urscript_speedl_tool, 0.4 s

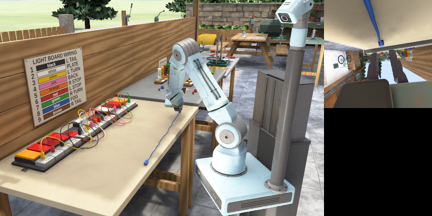R 107 580 1629, 21 65 73, -96 1 26, 22. Base. Camera 1460, 0 33 94, 100 0 0

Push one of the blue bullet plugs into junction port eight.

speedl(in_tool([-0.002, -0.001, 0.080, 0.02, 0.00, 0.01]), a=5)
rq_move(178)
set_base([0.000, 0.000, 0.000])
